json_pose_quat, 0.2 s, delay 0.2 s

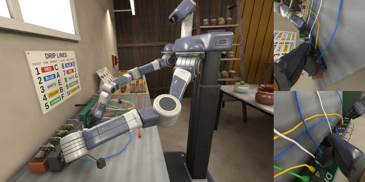R 626 114 30, 59 -23 -78, -4 95 -31, 2, tips 19 34 107, 19 58 107, 7 46 62, -10 44 55, -22 42 51. L 624 423 33, 62 -4 -78, 6 100 0, 1, tips 18 -35 106, 18 -59 108, 7 -45 63, -10 -43 56, -22 -42 51. Base. Camera 322 845 458, 3 -95 -30, -100 -2 -4
{"right": {"position": [0.626, 0.114, 0.030], "rotation": [0.301, -0.066, 0.940, -0.145], "gripper": 0.002, "thumb": [0.019, 0.034, 0.107], "index": [0.019, 0.058, 0.107], "middle": [0.007, 0.046, 0.062], "ring": [-0.010, 0.044, 0.055], "little": [-0.022, 0.042, 0.051]}, "left": {"position": [0.624, 0.423, 0.033], "rotation": [0.328, 0.028, 0.944, -0.012], "gripper": 0.001, "thumb": [0.018, -0.035, 0.106], "index": [0.018, -0.059, 0.108], "middle": [0.007, -0.045, 0.063], "ring": [-0.010, -0.043, 0.056], "little": [-0.022, -0.042, 0.051]}, "base": [0.000, 0.000, 0.000]}

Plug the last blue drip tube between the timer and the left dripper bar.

{"right": {"position": [0.634, 0.114, 0.031], "rotation": [0.299, -0.065, 0.941, -0.142], "gripper": 0.001, "thumb": [0.018, 0.045, 0.101], "index": [0.020, 0.049, 0.103], "middle": [0.007, 0.046, 0.063], "ring": [-0.010, 0.043, 0.056], "little": [-0.022, 0.042, 0.050]}, "left": {"position": [0.633, 0.423, 0.035], "rotation": [0.325, 0.027, 0.945, -0.012], "gripper": 0.000, "thumb": [0.018, -0.045, 0.100], "index": [0.020, -0.049, 0.103], "little": [-0.022, -0.042, 0.050]}}
